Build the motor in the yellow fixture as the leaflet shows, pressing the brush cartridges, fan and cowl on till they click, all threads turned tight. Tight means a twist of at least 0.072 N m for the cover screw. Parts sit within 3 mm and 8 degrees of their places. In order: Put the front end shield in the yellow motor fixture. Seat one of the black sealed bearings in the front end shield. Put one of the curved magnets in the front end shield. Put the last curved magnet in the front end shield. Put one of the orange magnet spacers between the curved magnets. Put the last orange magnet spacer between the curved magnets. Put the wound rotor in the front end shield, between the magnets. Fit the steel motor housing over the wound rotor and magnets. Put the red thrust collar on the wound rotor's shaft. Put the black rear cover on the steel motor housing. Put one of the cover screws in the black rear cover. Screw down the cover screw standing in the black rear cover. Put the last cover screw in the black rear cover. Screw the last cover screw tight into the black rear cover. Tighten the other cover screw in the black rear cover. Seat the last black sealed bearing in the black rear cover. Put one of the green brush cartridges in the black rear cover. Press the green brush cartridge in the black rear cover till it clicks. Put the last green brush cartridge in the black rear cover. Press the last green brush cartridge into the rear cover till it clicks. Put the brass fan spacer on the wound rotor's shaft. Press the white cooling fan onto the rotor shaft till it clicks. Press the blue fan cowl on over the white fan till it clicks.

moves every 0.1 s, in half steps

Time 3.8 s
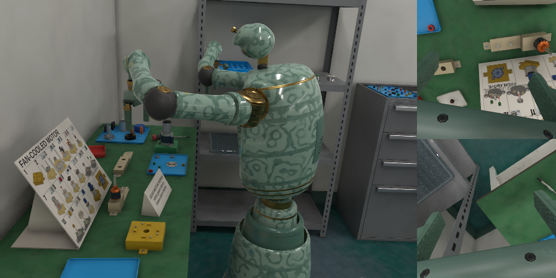C518 R507604753500600499465499406110e501571684 L440598571500600500465500406110e469561506

R502498500 L502498500
hold
R502492502502500498500
R507480503505500495500
R511468504510500492500e499500496 L500500500
R515456505514500489500e499502496
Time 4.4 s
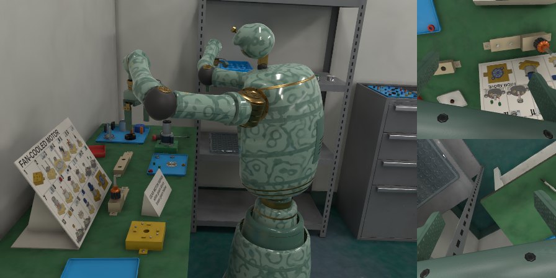C518 R508600753503600503465504406110e501570683 L440598571500600500465500406110e469560506

R517444504517500484500e499500494
R519428504521502481500e498498492
R520416500524504479500e498498490
R521404493528506476500e497498488
R521392485531506473500e497498486
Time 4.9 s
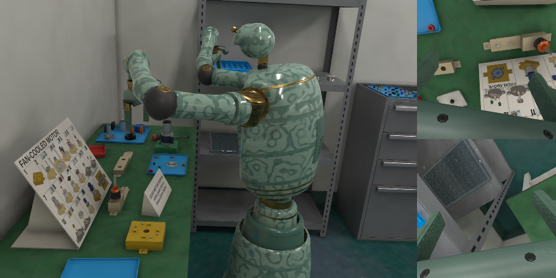C518 R513581754521595523466529411110e500570681 L440598571500600500465500406110e469560506

R521382475535508472500e496496491
R520374461539512471500e495496487
R517368447543514472500e496498482
R516364429545516472500e497498484
R514366411548518474500e496500482
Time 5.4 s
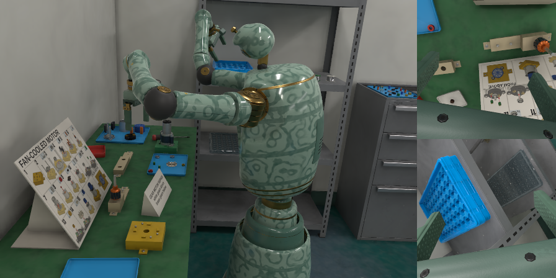C518 R517547742547573550469566432110e499569677 L440598571500600500465500406110e469561506

R510374394552522475500e496502480
R509380378555524478500e497504478
R512392365555526482500e497502486
R514408354554526484500e498502492
R511426350551528481500e500504500
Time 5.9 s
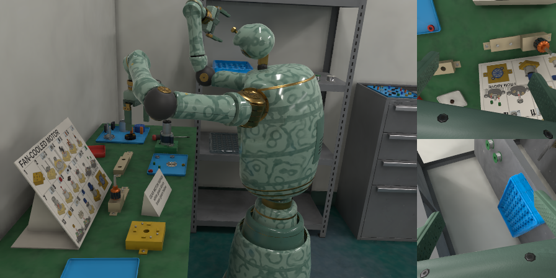C518 R519517709569533564475594478110e498569673 L440598571500600500465500406110e469561506

R508442357542530475500e503504516
R503460372529532463500e506504536
R494478387515538456500e512506555
R484496397505546456500e515502560
R474512407500550461500e517502560
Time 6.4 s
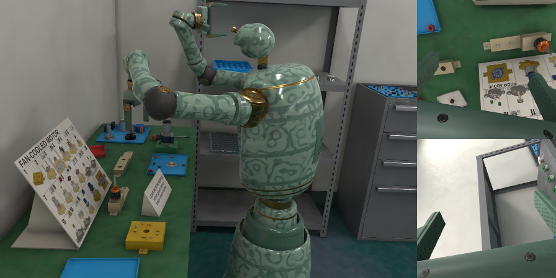C518 R518508676590492543507600504110e500570682 L440598571500600500465500406110e469561506

R466528419499552465500e519504559
R459542431498552470500e520504557
R455552444497550476500e521504553
R456556456496548482500e520504547
R458560468497544486500e519504543
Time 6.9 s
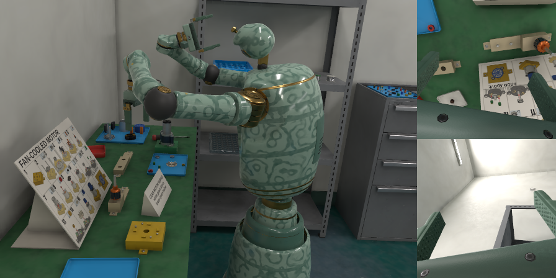C518 R508518660595469506531595495110e505571695 L440598571500600500465500406110e469561506

R462560477500540490500e520502539
R468556486501536494500e520502535 L502498500
R474550493499530496500e516502527
R477542497500524498500e512506520
R483532497502518498500e510502516
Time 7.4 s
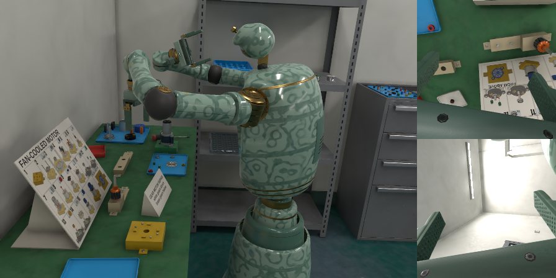C518 R498534655589462474535592483110e510572703 L440598571500600500465500406110e469561506

R490524500502512500500e506500511
R496512501500506500500
hold
hold
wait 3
R504498499
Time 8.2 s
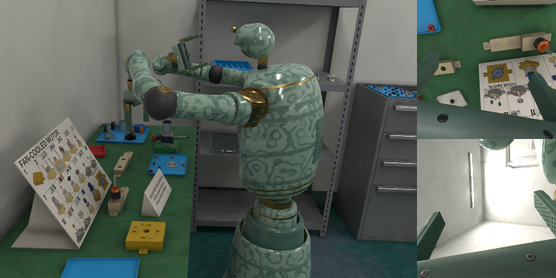C518 R496537655587461469535592481110e511572705 L440598571500600500465500406110e469561506

hold
hold
hold
R504500499502500502500
R509510502508504507500
R518526506517510513500
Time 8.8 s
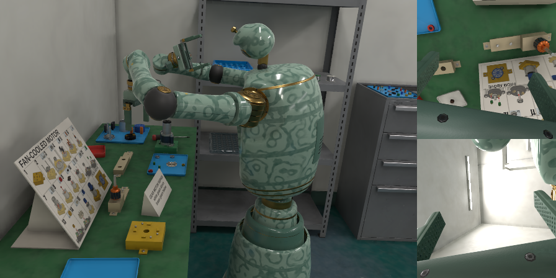C518 R497538655587463467533593483110e512572706 L440598570500600500465500406110e469561506

R527544513528514518500
R535564519542520526500
R537586529554528533500
R535606542563534538500
R531622557572538542500e589496573
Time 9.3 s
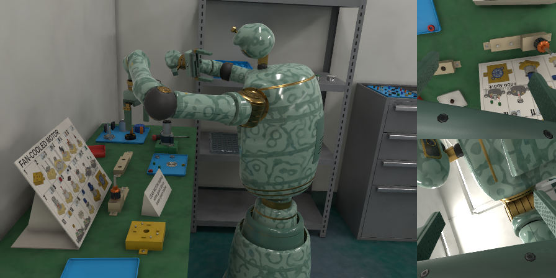C518 R506561663579510439507597525110e525571721 L440598571500600501465500406110e469561506

R525632577579542543500e601498571
R518632596583546542500e612496564
R515626617584548541500e618494555
R512614634584550541500e626494545
R514596644582548538500e624496533
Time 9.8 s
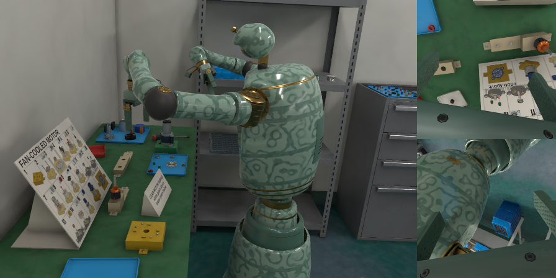C518 R510591689540573444502560580110e555570737 L441598571500600501465500406110e469561506

R519572647577546535500e615498521
R524548640568540531500
R527528625561534526500
R526516601549528520500
R522506575538522514500
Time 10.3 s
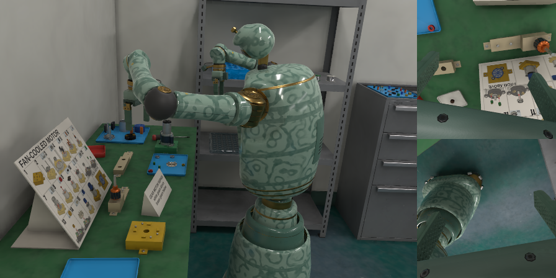C518 R517604725503600492528507596110e582570739 L441598571500600501465500406110e469561506

R514500548524514507500
R507498521511506504500
R503500505
hold
hold
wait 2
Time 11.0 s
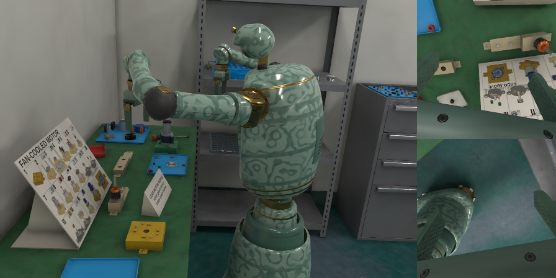C518 R518604730500600500532500595110e587570739 L440598571500600500465500406110e469561506

hold
R500498498
hold
hold
R498502502
R490508510
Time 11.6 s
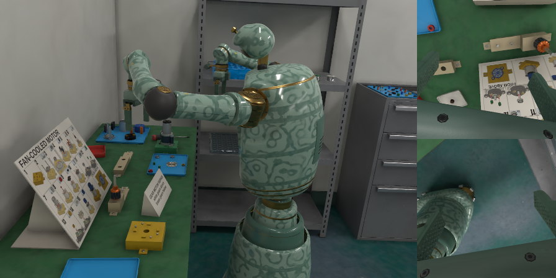C518 R518604730500600500532500595110e587570739 L441598571500600500465500406110e469561506

R480518523500500500493
R461534547
R447548567500500500496
R438554575
R440552572
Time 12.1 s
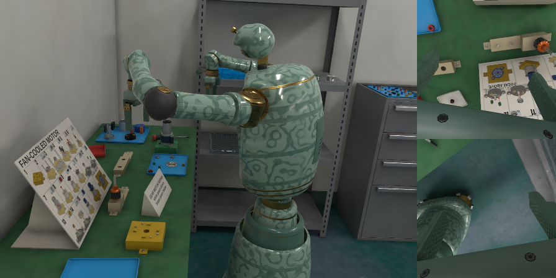C518 R505615745501600499532501595099e578572740 L440598571500600500465500406110e469561506

R452540555
R471526535
R485510517
R495502507502500502497
hold
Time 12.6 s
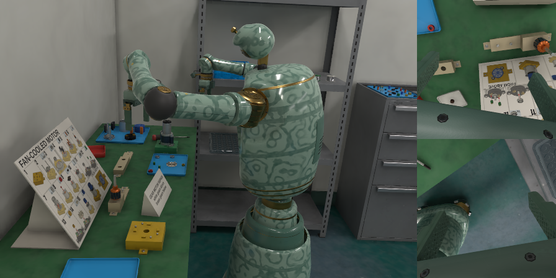C518 R500620751500600500532500595098e570574739 L440598571500600500465500406110e469561506

hold
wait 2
B501499503
B503495511
B506490523
B510485536
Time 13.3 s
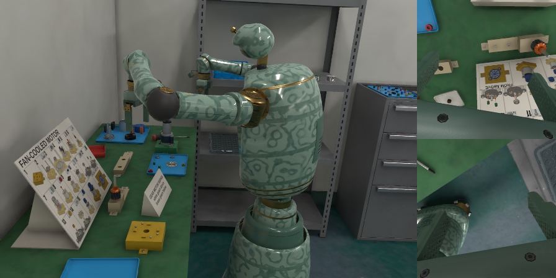C518 R494620751500600500529500596096e565574741 L441598568500600500468500405110e471561505

B513480548
B516476558
B519473565
B521471571
B522469576
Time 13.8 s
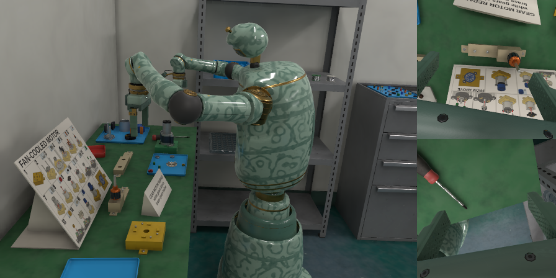C518 R458620744500600500508500600096e530574750 L445598555499600500489500401110e489561499

B522468579
R502498500 B522468579
B522469576
B521471572
B519474566
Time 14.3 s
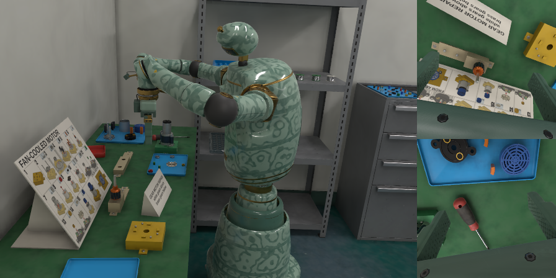C518 R415620724500600500479500598096e482574749 L456598538499600500518500402110e513561497

B516477557
B513480547
B510485536
B507490524
B503495511
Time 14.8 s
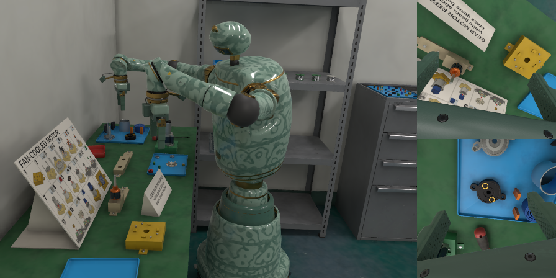C518 R393620707500600500464500593096e455574743 L463598530499600500533500406110e526561499

hold
hold
hold
hold
hold
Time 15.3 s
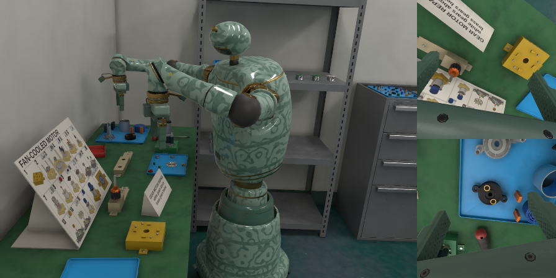C518 R393620707500600500464500593096e455574743 L464598530499600500533500406110e527561499

hold
R488500503
R473502506500498500500
R451512508
R435522512500498500500
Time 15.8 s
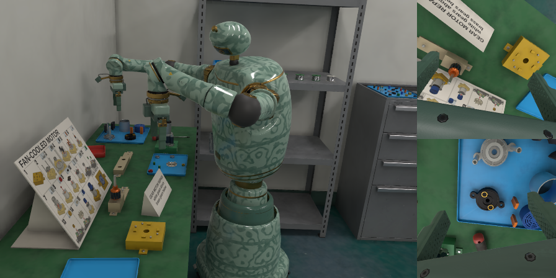C518 R389620708500600500463500593096e452574740 L464598530499600500533500406110e527561499

R437542511500496502500
R453556508
R475550505
R490534502
R498516500
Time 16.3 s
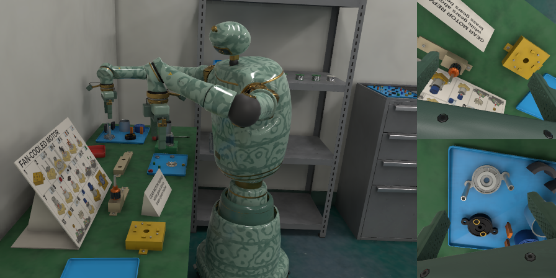C518 R377632710500600500462500592096e446579732 L464598530499600500533500406110e527561499

R500506500
R502500500500500500500
hold
R500502500
R500516502
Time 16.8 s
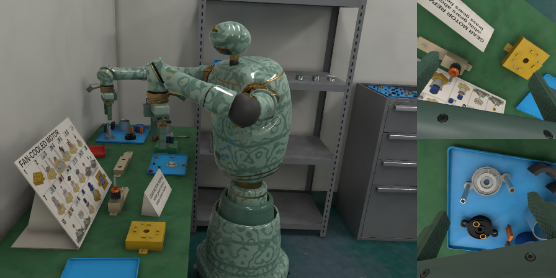C518 R377634710500600500461500592096e446579732 L464598530499600500533500406110e527561499

R502532502
R502546502
R500554500
R500550500
R502536500
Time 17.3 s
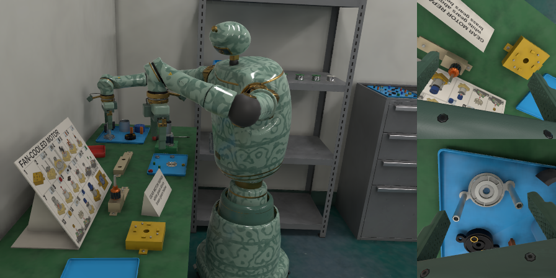C518 R377646710500600500461500592096e446584731 L464598530499600500533500406110e527561499

R502518500
hold
hold
hold
R500498502500500500482
hold
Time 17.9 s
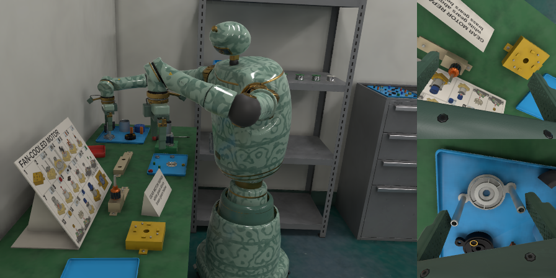C518 R377648710500600500461500592082e446585731 L464598530499600500533500406110e527561499

hold
hold
R502490500
R502476500500500500495
R500450500
R500424500
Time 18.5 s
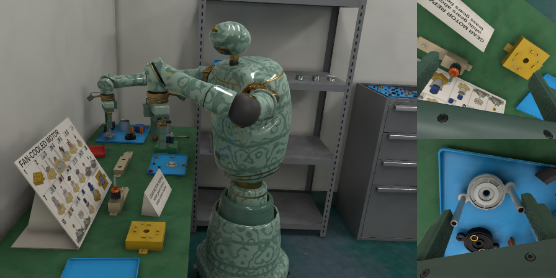C518 R377643710500600500461500592083e446583731 L464598530499600500533500406110e527561499

R505404493
R515396483500498500500
R530406459500496500500
R551436430500496498500
R564464409500494498500
